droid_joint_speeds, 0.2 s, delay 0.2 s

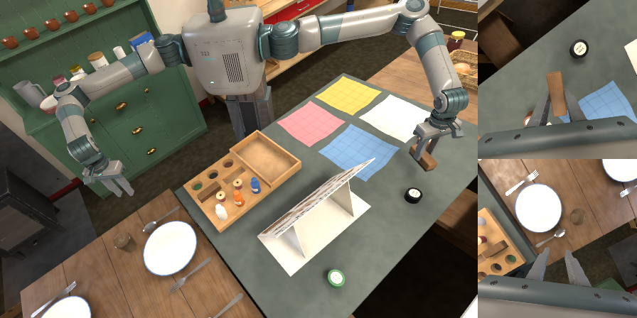R joints 87 54 -90 101 -93 88 -144, 603 -344 219, 1 0 -100, 19 -98 0, 41. L joints 83 107 -109 93 91 -64 9, 260 768 104, 1 0 -100, 40 -92 0, 35. Torso joints 793. Base. Camera 1026 367 985, -60 -28 -75, -21 96 -19

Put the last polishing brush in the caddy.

[0.01, 0.00, 0.00, 0.01, 0.01, 0.01, 0.00, 0.68, -0.01, 0.08, 0.19, 0.70, -0.20, -0.21, 0.06, 0.75, -0.006, 0.000, 0.000, 0.00]
